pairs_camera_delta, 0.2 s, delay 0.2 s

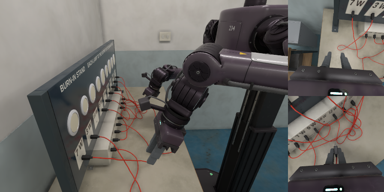R 9 36 953, -38 71 60, 52 -37 77, 12. L 21 164 439, -40 83 39, -3 -43 90, 30. Base. Camera 596, -1 -90 -43

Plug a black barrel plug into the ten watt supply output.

R: position x=-89 y=-23 z=+38 rotation rx=+0.1 ry=-23.5 rz=-10.8 grip=-12 | L: position x=+0 y=+0 z=+0
